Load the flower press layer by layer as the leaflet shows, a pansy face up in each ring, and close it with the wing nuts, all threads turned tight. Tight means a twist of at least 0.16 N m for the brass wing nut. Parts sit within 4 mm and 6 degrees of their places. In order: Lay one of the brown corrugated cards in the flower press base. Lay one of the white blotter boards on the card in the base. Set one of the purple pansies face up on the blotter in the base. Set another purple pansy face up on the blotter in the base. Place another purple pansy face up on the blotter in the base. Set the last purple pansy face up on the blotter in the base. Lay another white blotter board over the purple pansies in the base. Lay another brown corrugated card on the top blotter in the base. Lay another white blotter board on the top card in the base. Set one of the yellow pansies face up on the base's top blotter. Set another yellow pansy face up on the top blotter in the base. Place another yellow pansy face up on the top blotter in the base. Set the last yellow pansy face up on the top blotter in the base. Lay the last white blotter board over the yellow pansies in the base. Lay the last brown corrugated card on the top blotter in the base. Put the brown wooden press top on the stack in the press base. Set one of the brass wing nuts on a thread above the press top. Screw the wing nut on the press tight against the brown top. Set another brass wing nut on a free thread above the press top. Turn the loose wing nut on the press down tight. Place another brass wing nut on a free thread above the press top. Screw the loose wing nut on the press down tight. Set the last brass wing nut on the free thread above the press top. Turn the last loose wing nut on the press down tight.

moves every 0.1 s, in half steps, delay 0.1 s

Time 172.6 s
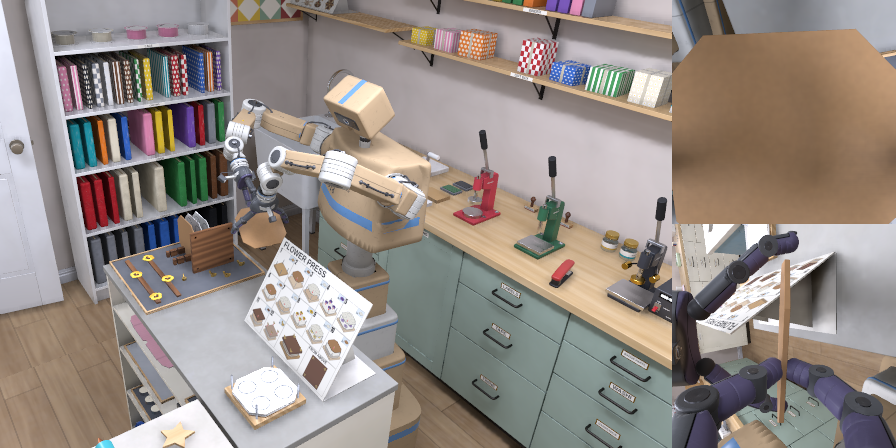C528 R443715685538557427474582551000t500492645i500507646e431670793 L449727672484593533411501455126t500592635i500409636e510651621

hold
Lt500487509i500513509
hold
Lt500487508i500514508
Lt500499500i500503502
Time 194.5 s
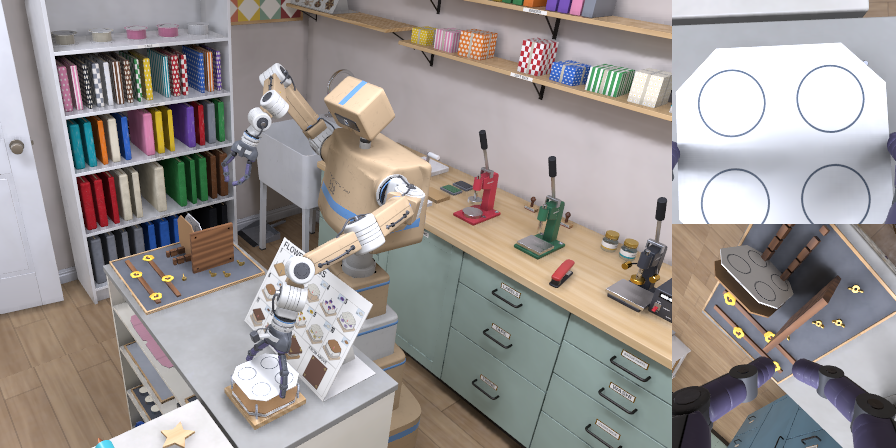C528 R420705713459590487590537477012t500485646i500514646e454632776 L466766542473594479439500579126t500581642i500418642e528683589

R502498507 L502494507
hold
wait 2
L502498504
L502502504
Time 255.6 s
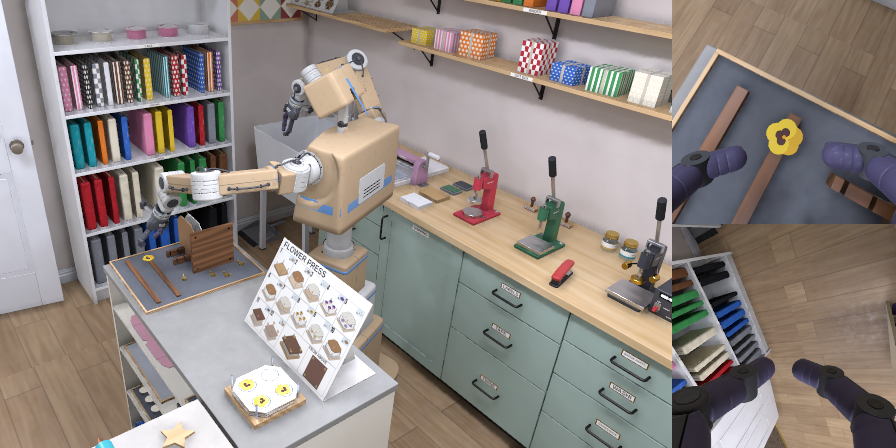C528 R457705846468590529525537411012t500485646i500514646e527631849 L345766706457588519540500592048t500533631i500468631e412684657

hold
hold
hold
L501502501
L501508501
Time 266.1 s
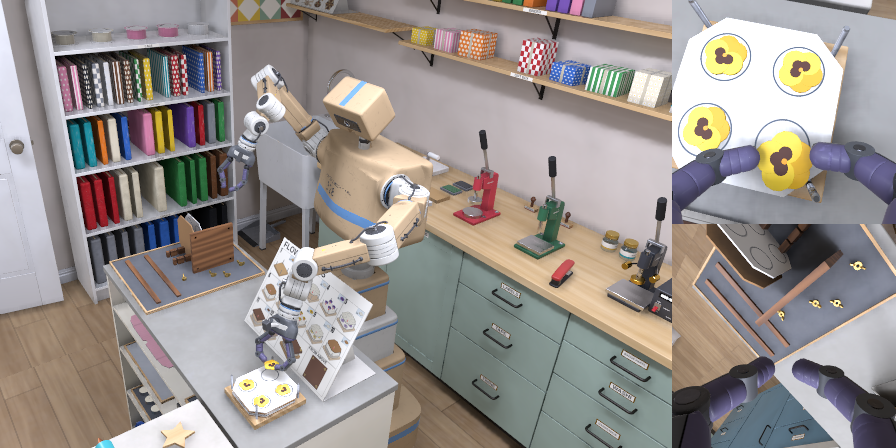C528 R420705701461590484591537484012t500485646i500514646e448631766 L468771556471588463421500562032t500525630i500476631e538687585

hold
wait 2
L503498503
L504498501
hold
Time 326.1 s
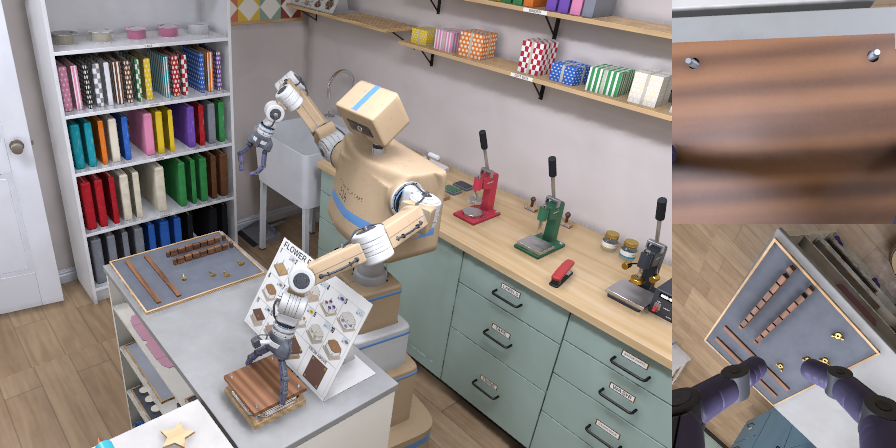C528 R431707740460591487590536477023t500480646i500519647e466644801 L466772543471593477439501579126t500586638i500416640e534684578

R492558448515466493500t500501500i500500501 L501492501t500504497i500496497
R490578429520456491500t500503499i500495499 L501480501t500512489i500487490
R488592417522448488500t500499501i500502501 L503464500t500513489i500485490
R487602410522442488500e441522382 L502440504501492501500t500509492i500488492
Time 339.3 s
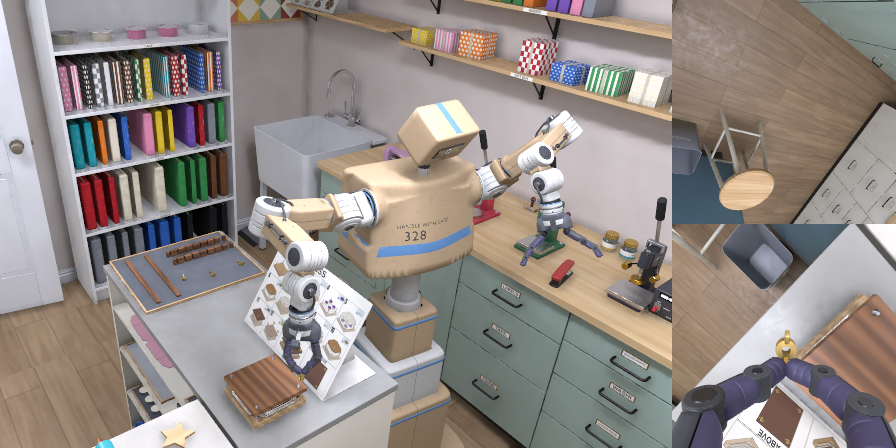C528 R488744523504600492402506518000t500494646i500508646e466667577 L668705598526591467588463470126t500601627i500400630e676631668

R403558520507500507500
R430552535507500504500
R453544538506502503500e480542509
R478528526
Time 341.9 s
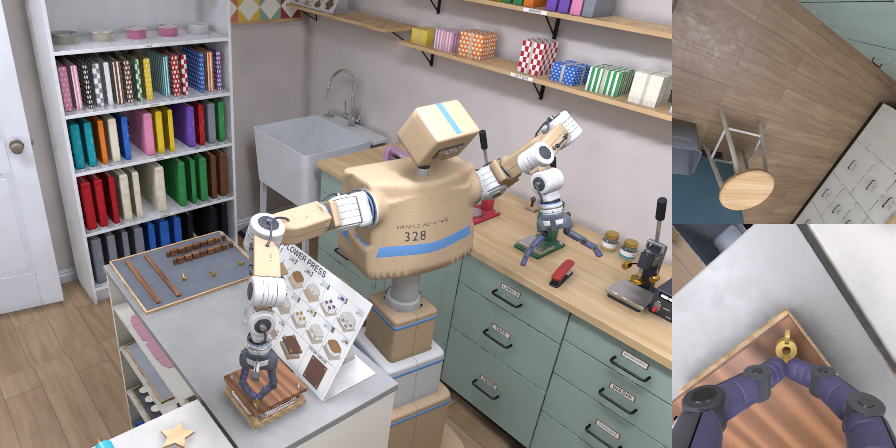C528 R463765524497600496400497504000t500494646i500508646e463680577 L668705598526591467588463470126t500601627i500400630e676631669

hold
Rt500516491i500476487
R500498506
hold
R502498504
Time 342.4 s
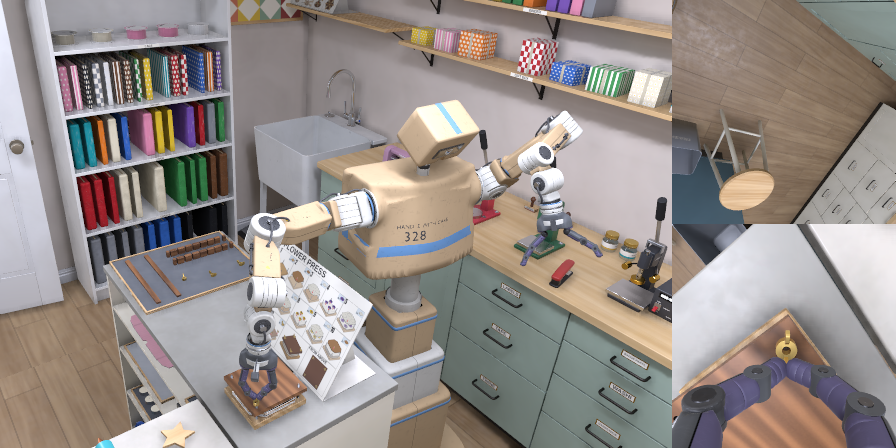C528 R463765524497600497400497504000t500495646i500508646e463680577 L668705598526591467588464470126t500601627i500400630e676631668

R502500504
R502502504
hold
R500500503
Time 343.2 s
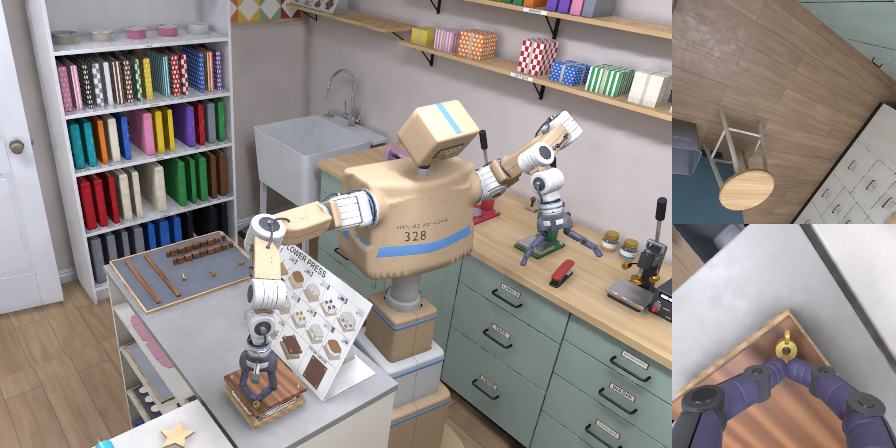C528 R463767524497600497400497504000t500495645i500508646e463680577 L668705598526591467588463470126t500601627i500400630e676631668

hold
R504500501500548500500
R510500498500598500500
R513500495500622500500
R513500493500624500500
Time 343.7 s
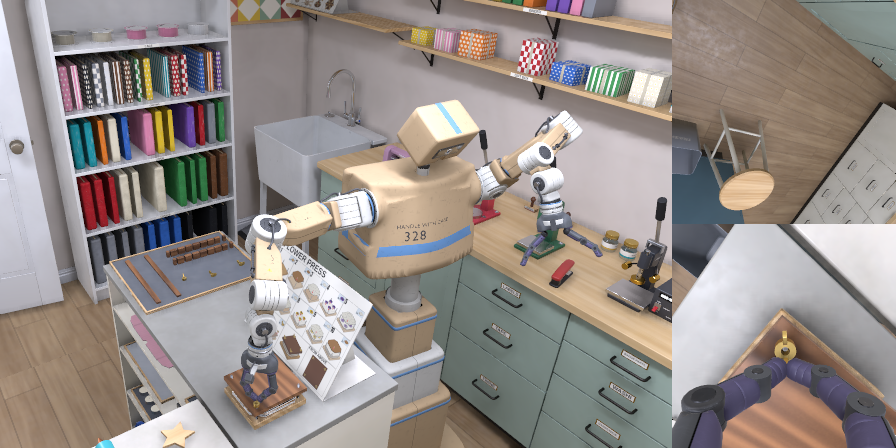C528 R465767523496600498411497546000t500495645i500508646e465681575 L668705598526591467588463470126t500601627i500400630e676631668

R510498490500624500500
R507498490500622500500
R503500489499622501500
R500500489499624501500
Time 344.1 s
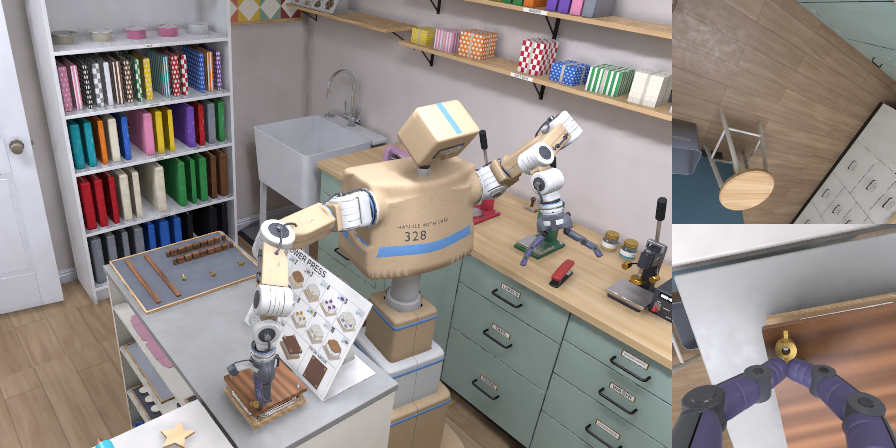C528 R466767521496600502481497598000t500495645i500508646e471682570 L668705598526591467588463470126t500601627i500400630e676631668

R497498489500622500500
R494498489500624500500
R491500492499624501500e539516477
R489500495499622501500e531510482
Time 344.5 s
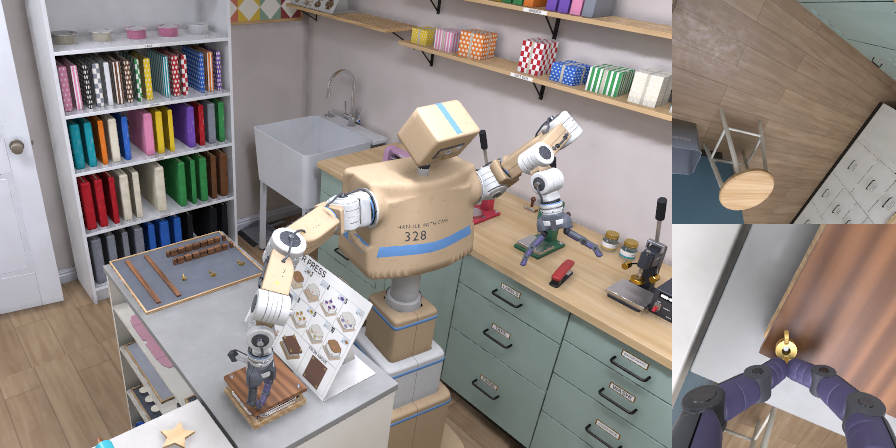C528 R465767518499600505555497584000t500495645i500509646e477684566 L668705598526591467588463470126t500601627i500400630e676631668

R487498499500622500500e524508484
R486498500500620500500e515510490
R486498503499624501500e499508501
R487498507499622501500e480502512
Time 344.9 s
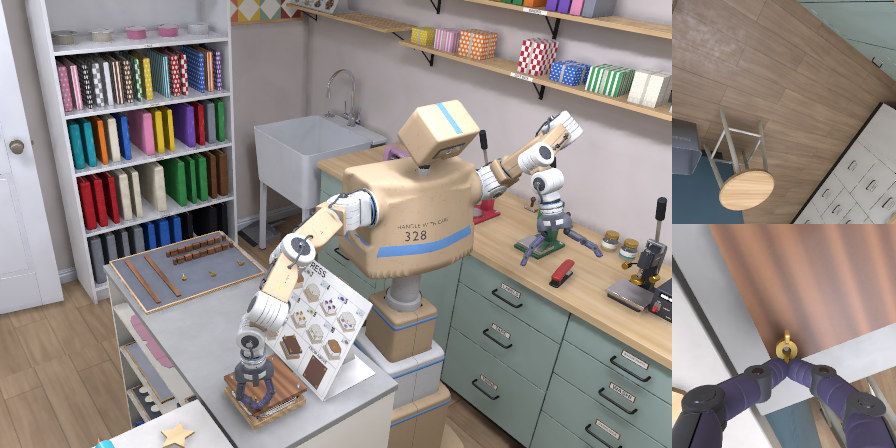C528 R462767517503600504600497500000t500495645i500509646e481686564 L668705598526591467588464470126t500601627i500400630e676631668

R487498510500622500500e469494515
R489498512500622500500e464494521
R492498514500622500500e457496528
R495498517499624501500e451502534
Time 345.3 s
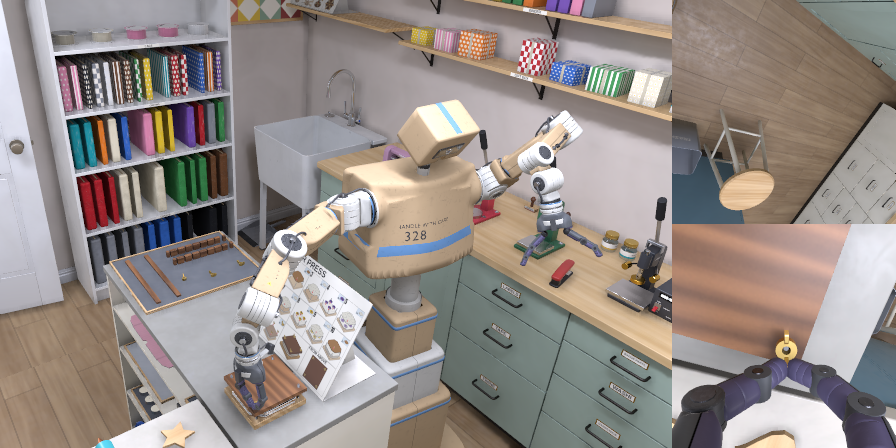C528 R460767518505600501571497430000t500495645i500508646e475685567 L668705598526591467588464470126t500601627i500400630e676631668

R498498520500622500500e460506533
R499498518500622500500e468504528
R505498518500624500500e471500525
R507498518500622500500
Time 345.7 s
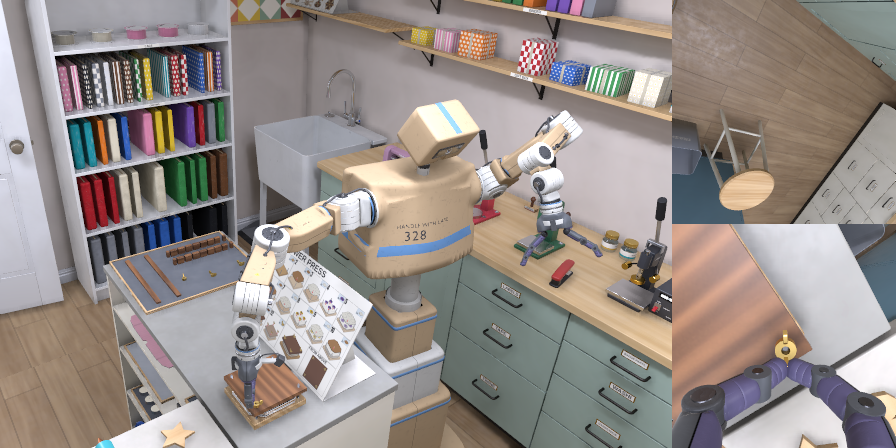C528 R460767521503600497490498401000t500495645i500508646e466685574 L668705598526591467588464470126t500601627i500400630e676631668

R510498515500624500500
R510498513500612500500
R507498510499572499500
R504498507500528500500
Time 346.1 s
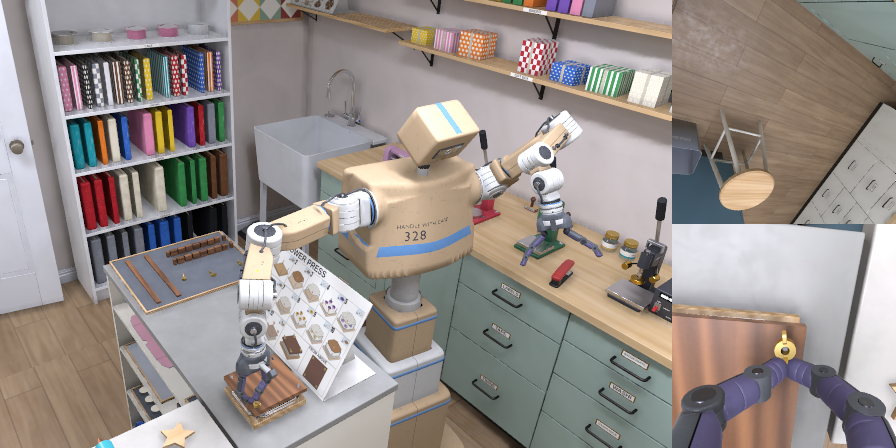C528 R461767523500600496418497443000t500495645i500508646e462686578 L668705598526591467588464470126t500601627i500400630e676631668

hold
R502498504500500500500
hold
Rt500512494i500481490
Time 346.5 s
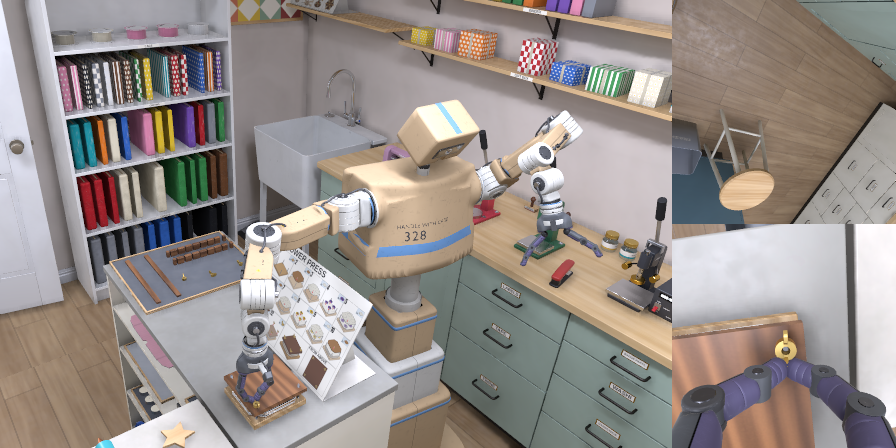C528 R462767523499600496411497454000t500495645i500508646e462686578 L668705598526591467588464470126t500601627i500400630e676631668

Rt500504498i500493497
Rt500499500i500501500
Rt500497500i500503500
Rt500495500i500504500
Rt500480500i500517500
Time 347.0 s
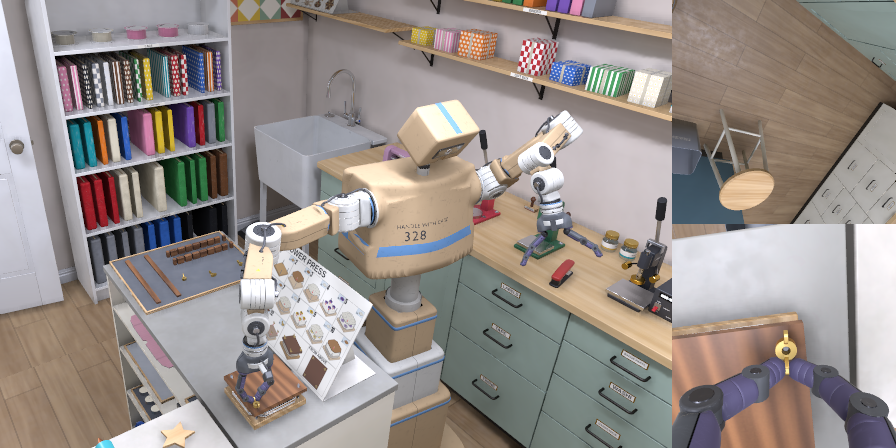C528 R462767524499600496411497454002t500493645i500511646e462686578 L668705598526591467588463470126t500601627i500400630e676631668

Rt500479500i500519500
Rt500484500i500514500
Ri500506500
hold
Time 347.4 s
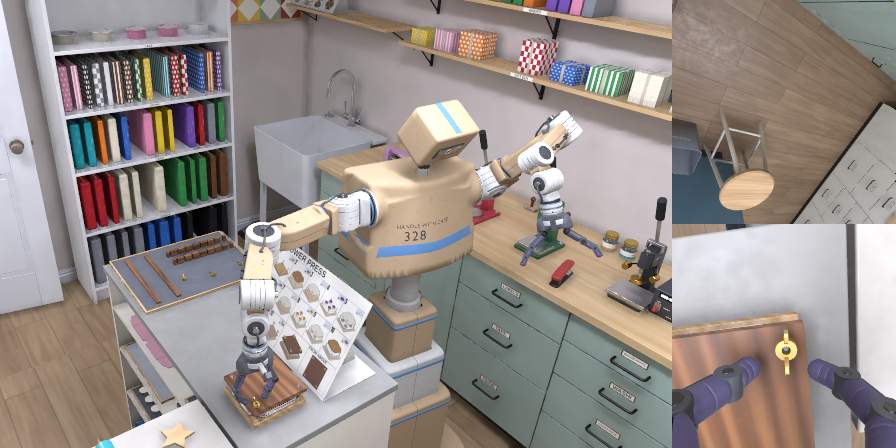C528 R462767524499600496411497454038t500473646i500527647e462686578 L668705598526591467588463470126t500601627i500400630e676631668

hold
R503496500
R504496496500496500500
R504496493506472500500
R505496491508448500500e539488462
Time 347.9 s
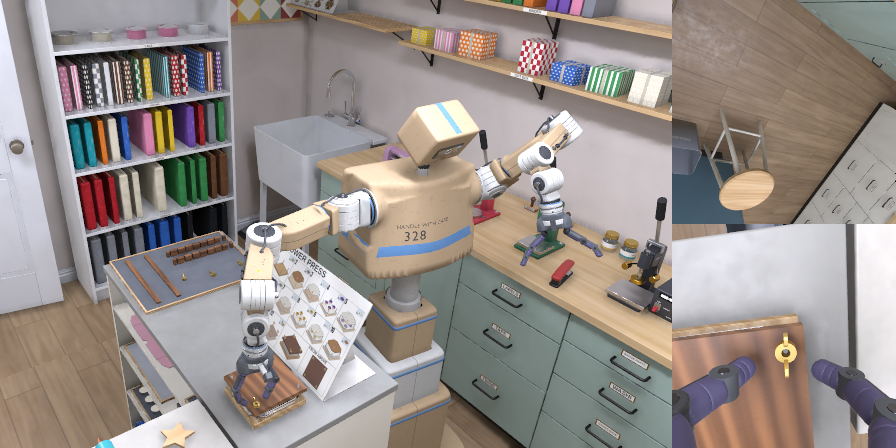C528 R462767523499600496412497453040t500471646i500528647e462686577 L668705598526591467588463470126t500601627i500400630e676631668

R507496493506436500500e538486472
R504494493501432501500
R503496500500432500500
R501496501500432500500
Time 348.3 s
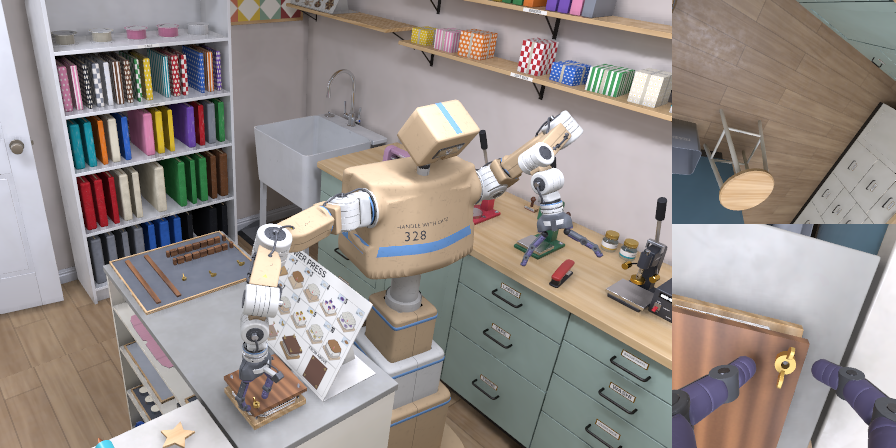C528 R463767521500600500444500417040t500471646i500528647e469684572 L668705598526591467588463470126t500601627i500400630e676631668

R502496504500432500500
R502496504500430500500
R502498504500416500500
R502498504500400500500
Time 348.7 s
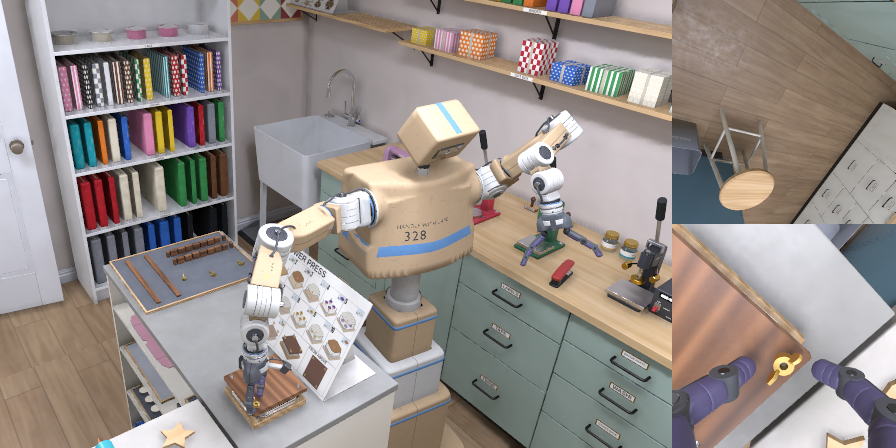C528 R463767521500600500492500400040t500471646i500528647e469684571 L668705598526591467588463470126t500601627i500400630e676631668

R502498504500388500500
R502496504500388500500
R502498504500388500500
R502498504500390500500
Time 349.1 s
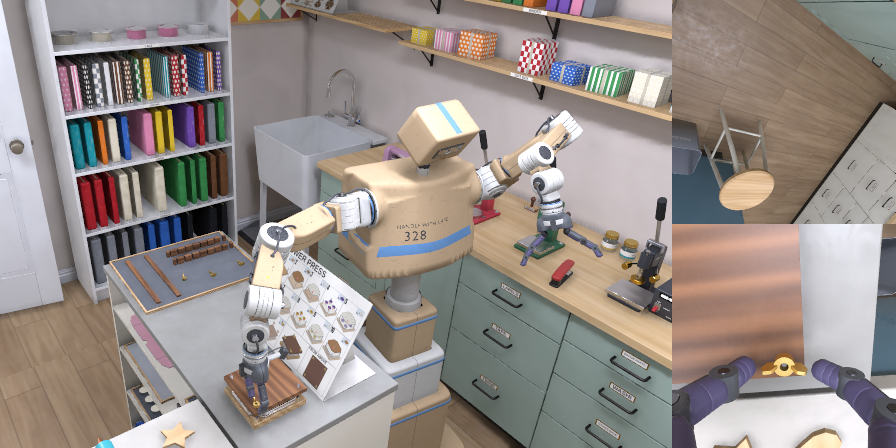C528 R463767521500600500559500419040t500471646i500528647e469683571 L668705598526591467588463470126t500601627i500400630e676631668

R502498504499390499500
R502496504499386499500
R500496503500386500500
R502496504499390501500
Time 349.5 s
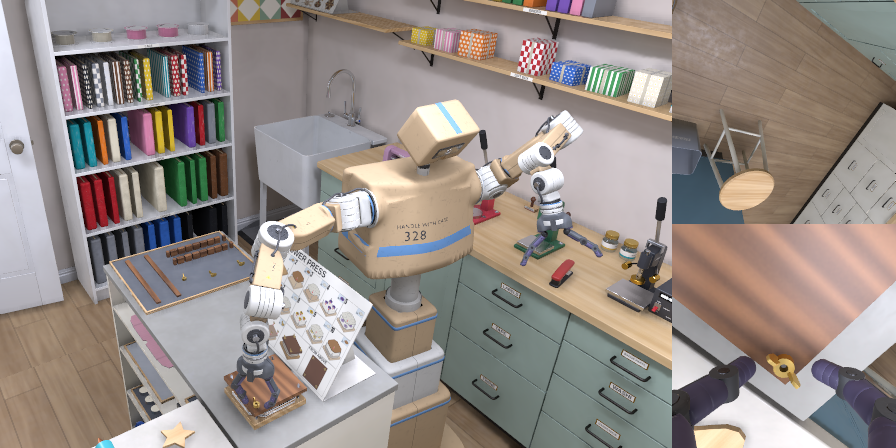C528 R463768521501600500599500488040t500471646i500528647e469682572 L668705598526591467588463470126t500601627i500400630e676631668

R502496504499390501500
R502496504500386500500
R502496504500388500500
R500496503500388500500e506504494
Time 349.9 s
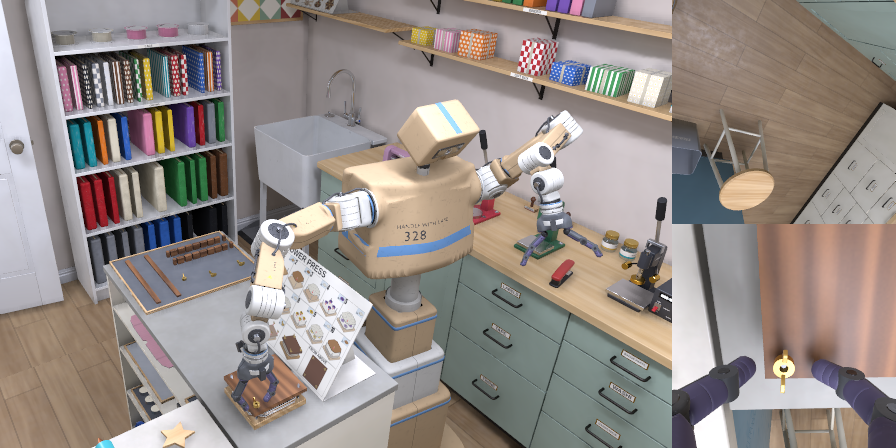C528 R463768521500600500577500564040t500471646i500528647e469681572 L668705598526591467588463470126t500601627i500400630e676631668

R500496503500388500500
R502496504500390500500
R503496503500388500500e503504494
R502496504500390500500
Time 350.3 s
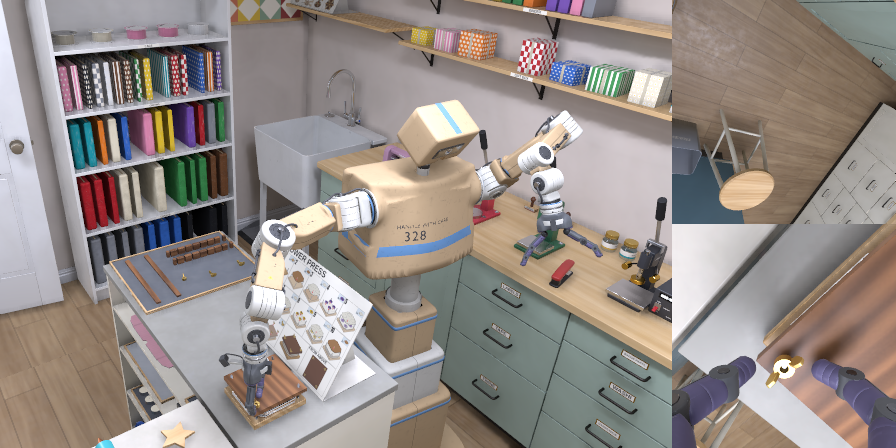C528 R463768521500600500506500600040t500471646i500528647e469681572 L668705598526591467588464470126t500601627i500400630e676631668

R500496506500390500500
R502496504499388499500
R502496504499388499500e506504497
R500496503500388500500
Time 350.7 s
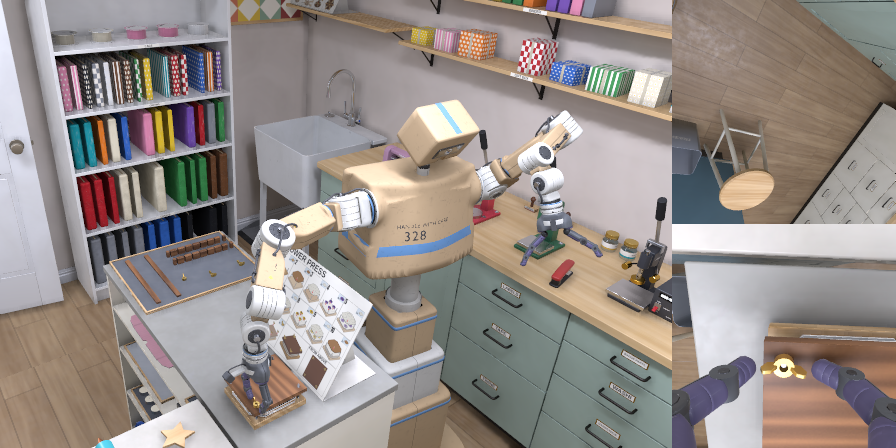C528 R463768521500600500431500573040t500471646i500528647e469681572 L668705598526591467588463470126t500601627i500400630e676631668

R500496503500390500500
R502496504499394499500
R502496504499434499500
R500496506500474500500
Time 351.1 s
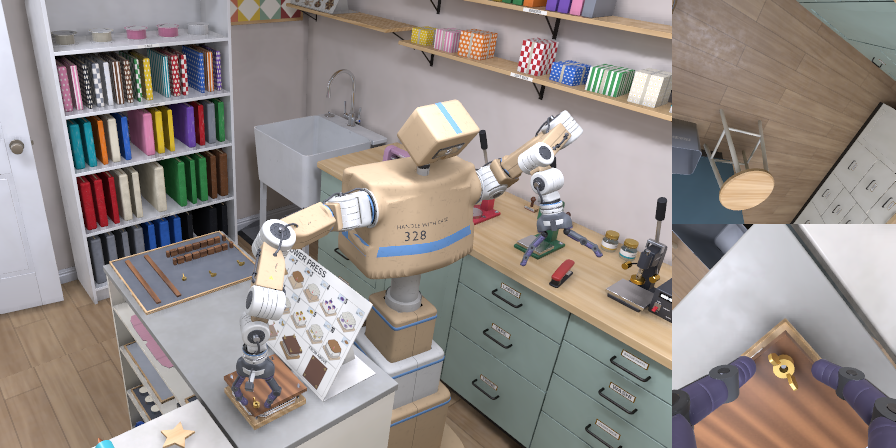C528 R463768520500600500400500502040t500471646i500528647e469680572 L668705598526591467588464470126t500601627i500400630e676631668

hold
hold
Rt500504500i500495500
hold
R503498503t500504500i500495500
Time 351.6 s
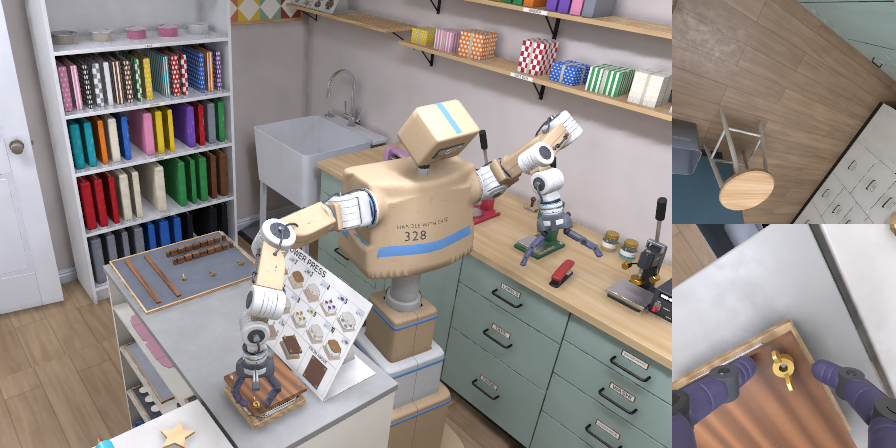C528 R463768521500600500400500490039t500472646i500527647e469680572 L668705598526591467588463470126t500601627i500400630e676631668

Rt500504500i500495500
Rt500504500i500495500
Rt500504500i500495500
Rt500504500i500495500
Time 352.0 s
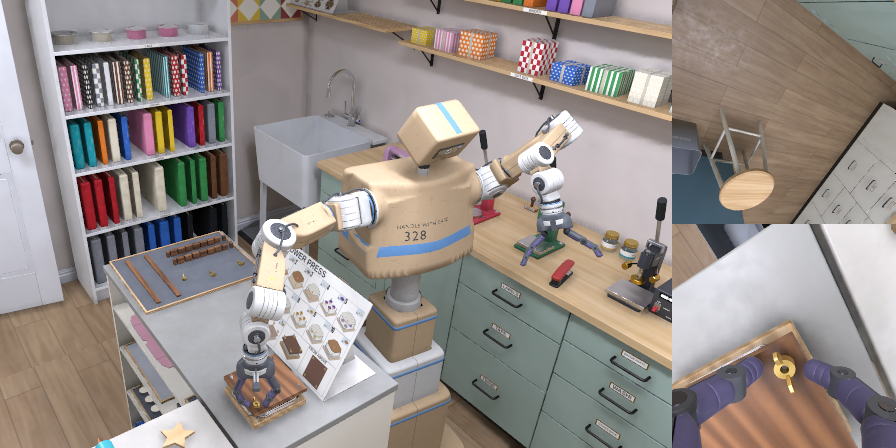C528 R463768520500600501400500490027t500477646i500521647e469680571 L668705598526591467588463470126t500601627i500400630e676631668

Rt500504500i500495500
Rt500504500i500495500
Rt500504500i500495500
Rt500504500i500495500
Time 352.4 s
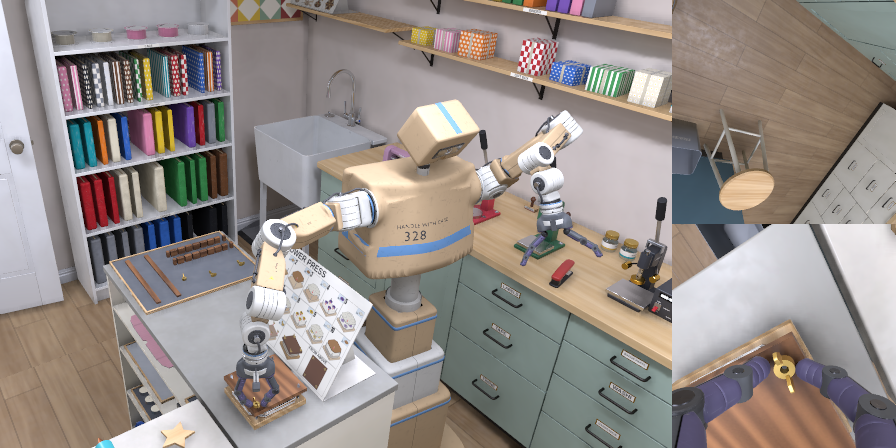C528 R463768520500600500400500490017t500482646i500516647e469680571 L668705598526591467588463470126t500601627i500400630e676631668

Rt500504501i500500499
Rt500504501i500501500
Rt500505498i500490496
Rt500510494i500479491
Rt500515491i500472486
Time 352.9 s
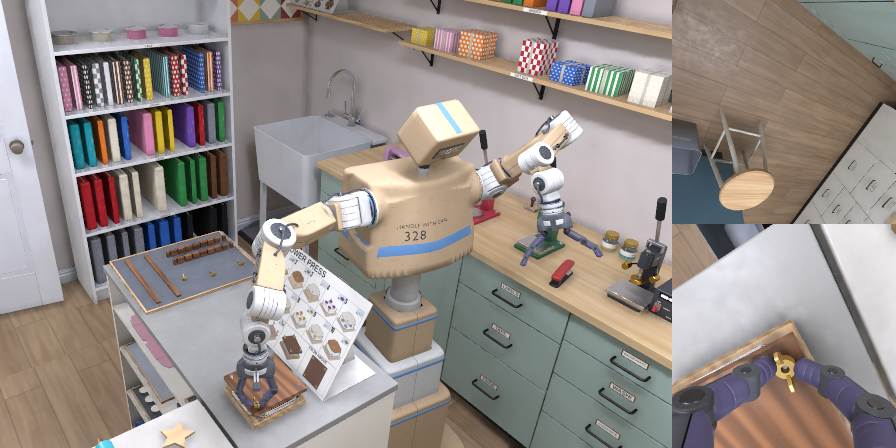C528 R463768520500600500400500490011t500487646i500514647e469680571 L668705598526591467588464470126t500601627i500400630e676631668

Ri500474487
R502496504t500515493
R502498504i500475488
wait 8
R502498504
R502498504499508501500
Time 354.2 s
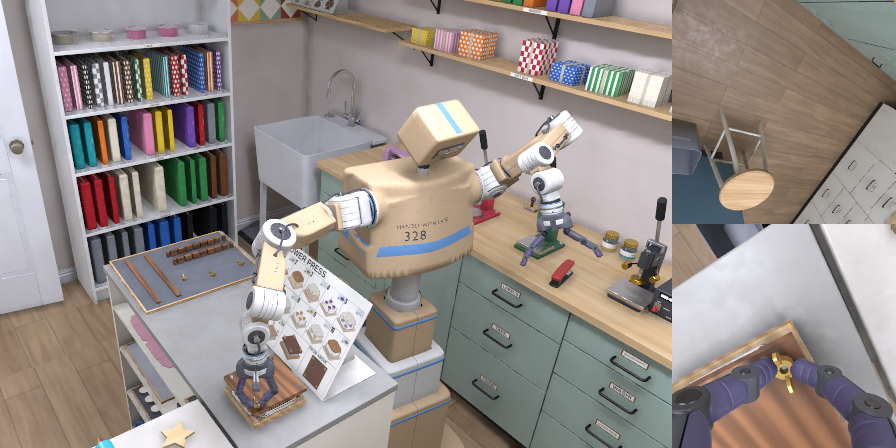C528 R463768520500600500400500490009t500487645i500512646e469680571 L668705598526591467588463470126t500601627i500400630e676631668

R502498504499548501500
R502498504500592500500
R502498504500612500500
R502498504500620500500
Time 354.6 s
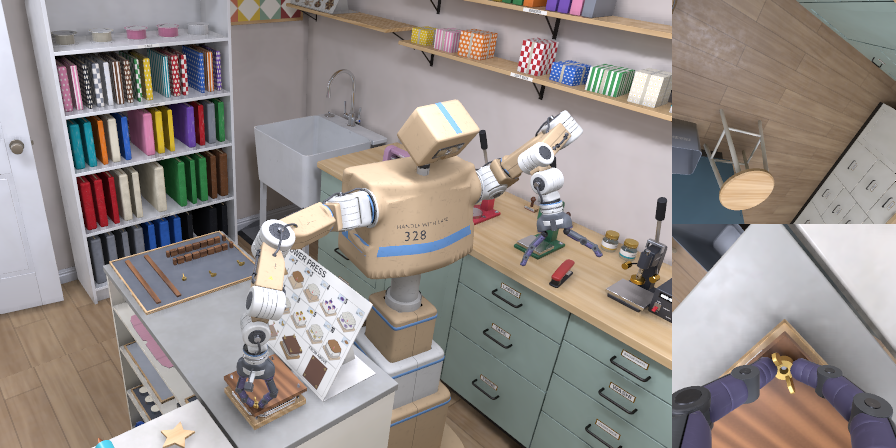C528 R463768520500600500403500524009t500487645i500512646e469681571 L668705598526591467588463470126t500601627i500400630e676631668

R502496504500620500500
R502496504500618500500
R502498504500620500500
R502498504500620500500
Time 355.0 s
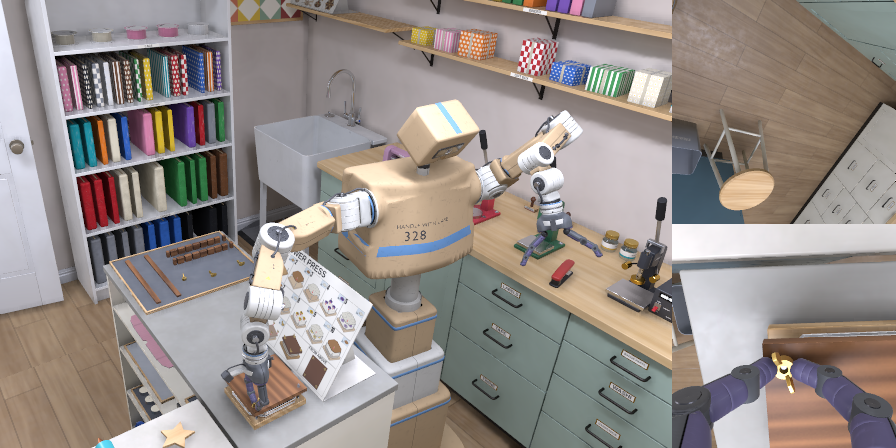C528 R463768520500600500465500594009t500487645i500512646e469684571 L668705598526591467588463470126t500601627i500400630e676631668

R502498504500620500500
R503498503499620501500
R503496503500620500500
R502496504500618500500e506498497
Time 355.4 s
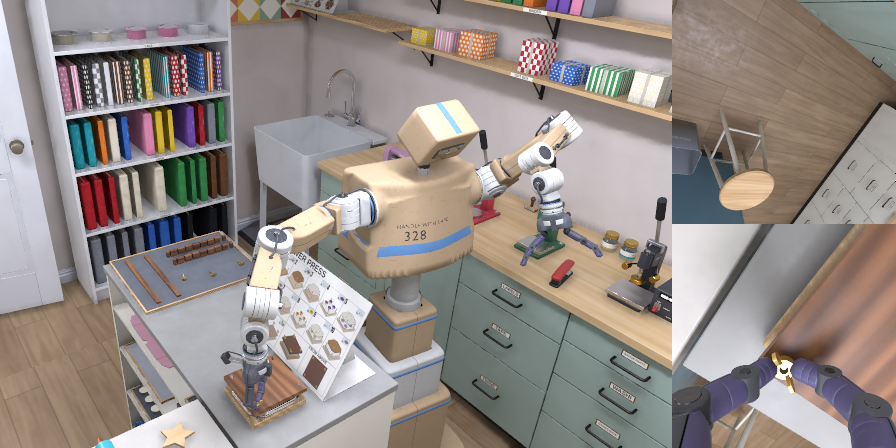C528 R463768521500600500540500592009t500487645i500512646e469685572 L668705598526591467588464470126t500601627i500400630e676631668

R502498504500618500500
R503498503500620500500e506496497
R500498503500618500500
R500496503500618500500
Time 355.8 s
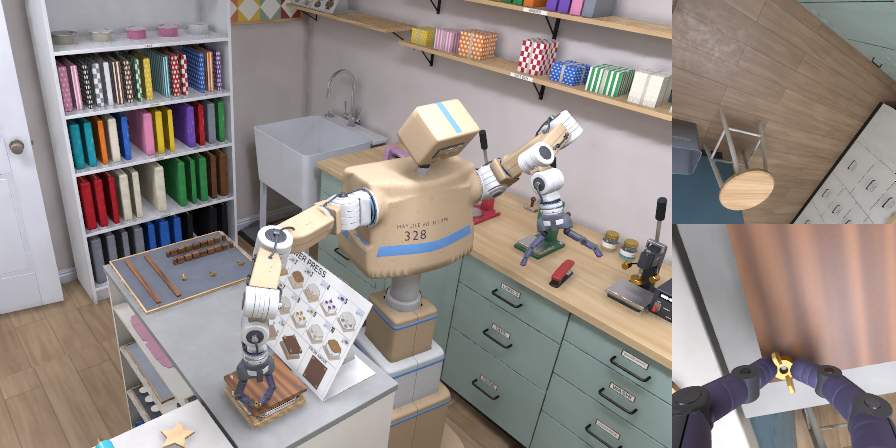C528 R463768521500600500596500529009t500487645i500512646e469685572 L668705598526591467588463470126t500601627i500400630e676631668

R500498503500620500500e507502496
R500498503500620500500
R500496503500622500500e504496496
R502498504500618500500
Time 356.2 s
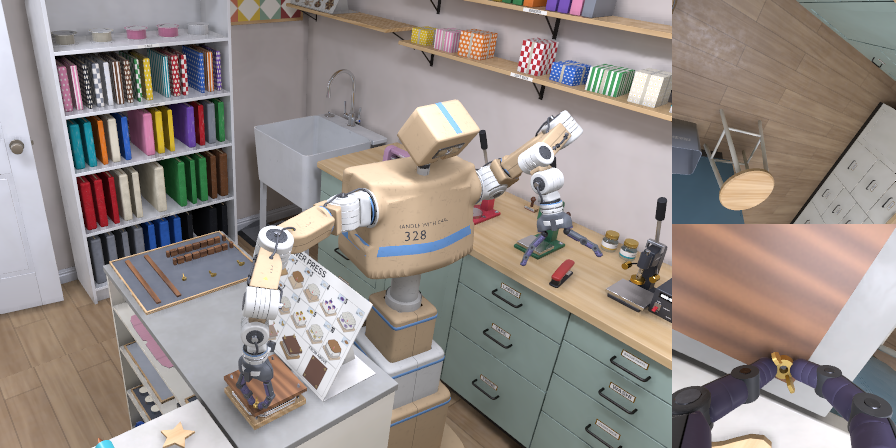C528 R463768520500600500584500446009t500487645i500512646e469685571 L668705598526591467588463470126t500601627i500400630e676631668

R502496504500620500500
R500496503500620500500e503498494
R500498503500618500500
R502496504499618501500
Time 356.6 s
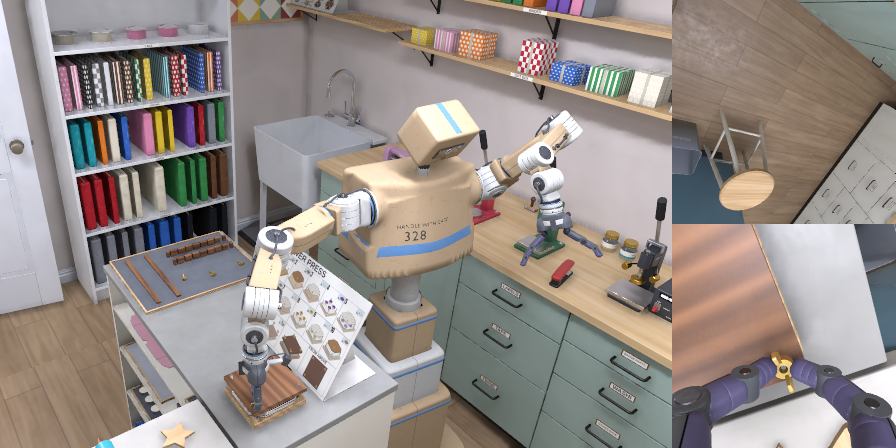C528 R463768520500600500512500401009t500487645i500512646e469685571 L668705598526591467588463470126t500601627i500400630e676631668

R502498504500618500500e503498497
R502498504500620500500
R502496504500620500500
R502496504500610500500
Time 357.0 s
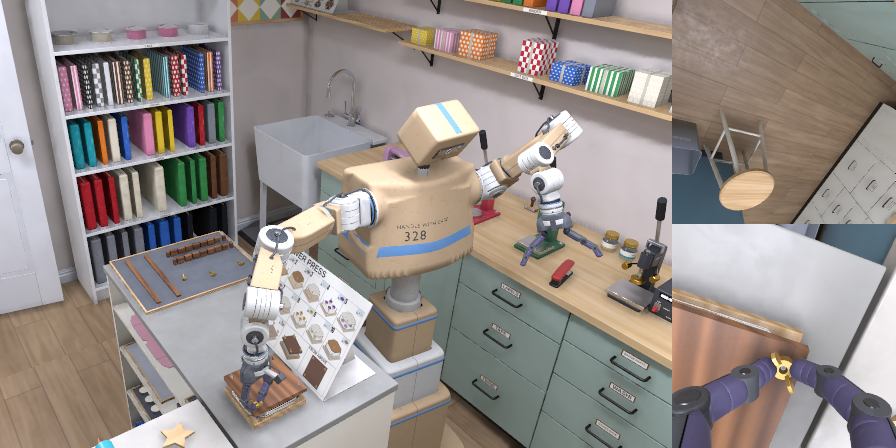C528 R463768520500600500425500434009t500487645i500512646e469685571 L668705598526591467588463470126t500601627i500400630e676631668

R502496504500572500500
R502498504500528500500
hold
hold
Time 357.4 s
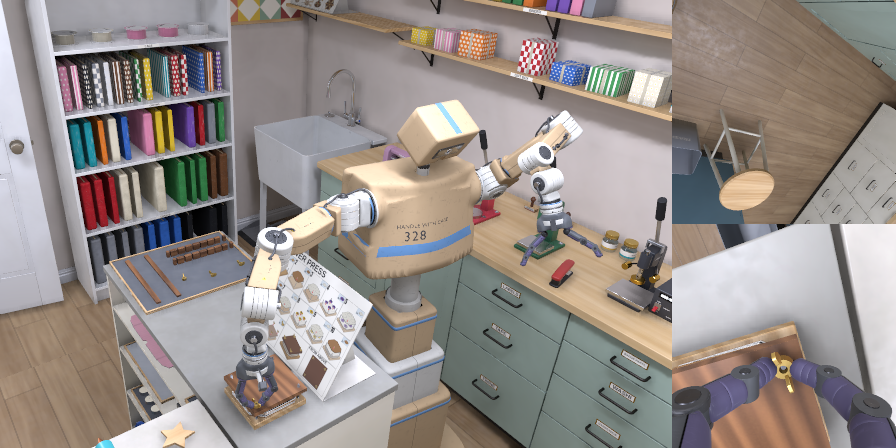C528 R463768520501600500404501471009t500487645i500512646e469686571 L668705598526591467588463470126t500601627i500400630e676631668

Rt500512495i500481492
Rt500504499i500493498
R502496504t500499500i500501500
Rt500497500i500503500
Rt500495500i500505500
Rt500485500i500516499
Rt500487500
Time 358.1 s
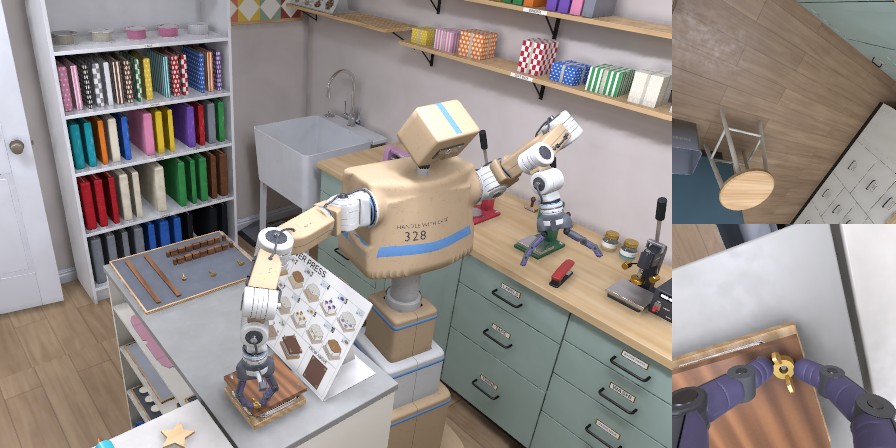C528 R463768520500600500404501471015t500483645i500515647e469686571 L668705598526591467588463470126t500601627i500400630e676631668

Rt500492501i500510500
Rt500498500
hold
R502496504499492501500
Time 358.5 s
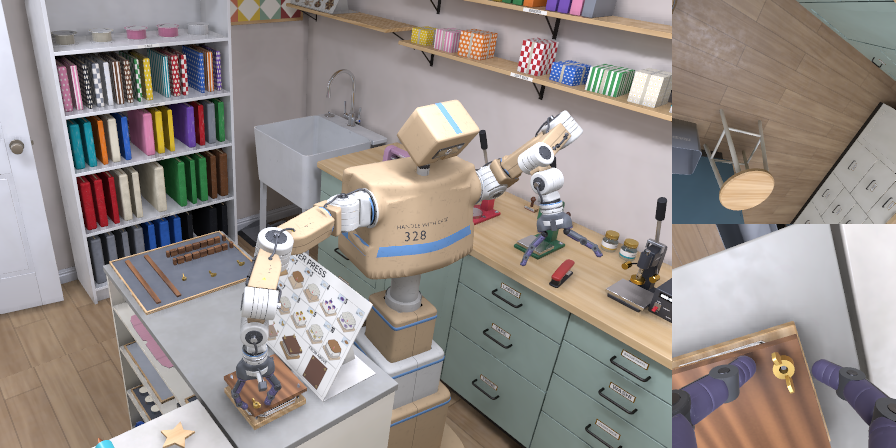C528 R463768520500600500404501471041t500471646i500529646e469686571 L668705598526591467588463470126t500601627i500400630e676631668

R502496504499452501500
R502494504500406500500
R502492504500382500500
R502492504500378500500e503486497
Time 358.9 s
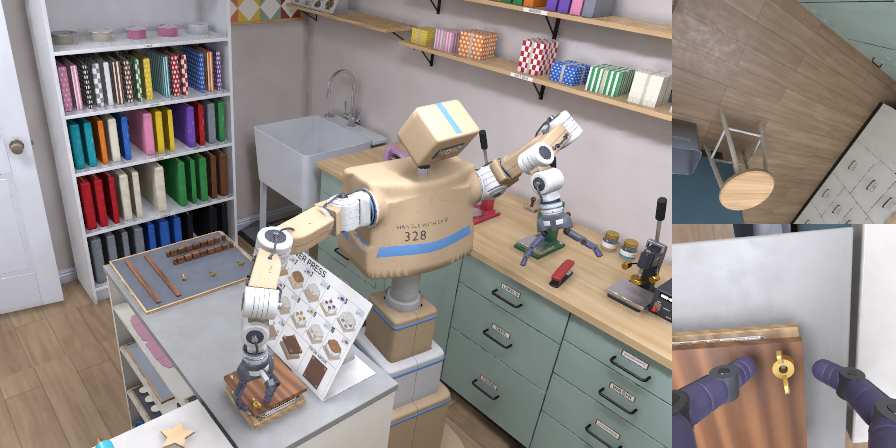C528 R463768520500600500427500431041t500471646i500529647e469685571 L668705598526591467588463470126t500601627i500400630e676631668

R502494504500380500500
R502494504500378500500
R502496504500382500500
R502496504500382500500
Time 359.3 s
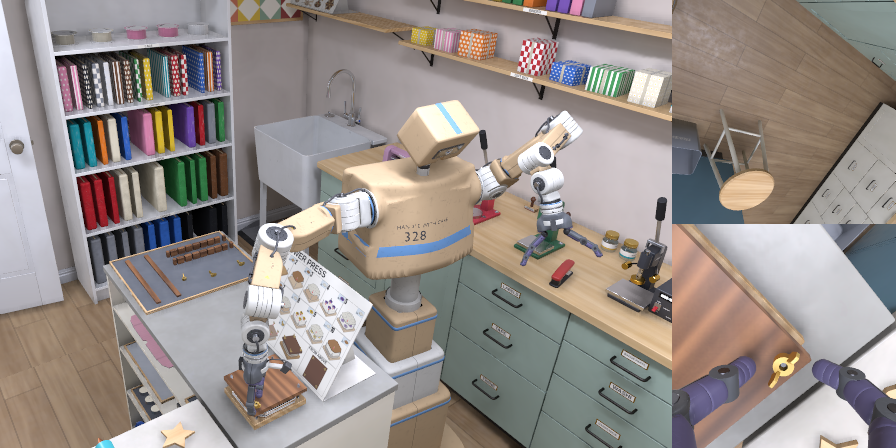C528 R463768520500600500495500400041t500471646i500529647e469684572 L668705598526591467588464470126t500601627i500400630e676631669

R502496504500386500500
R502496504500384500500
R503496503500382500500
R503496503500386500500
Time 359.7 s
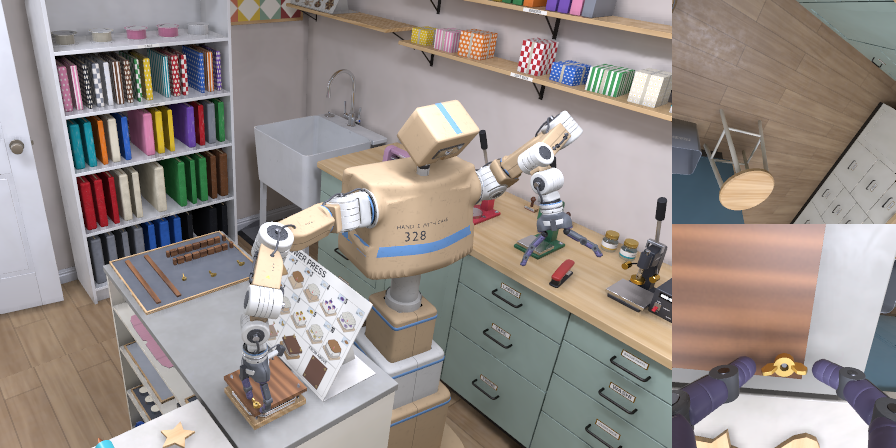C528 R463768521500600500573500431041t500471646i500529647e469683572 L668705598526591467588463470126t500601627i500400630e676631669

R500496506500384500500
R500496506500382500500
R502496504500386500500
R502496504500384500500
